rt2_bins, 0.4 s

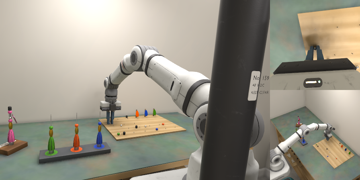R 776 87 23, 0 0 -100, 9 -100 0, 10. Base. Camera -245 342 376, 92 -36 -15, -35 -93 6

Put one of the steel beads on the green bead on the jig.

0 118 137 150 128 128 128 254 128 128 128
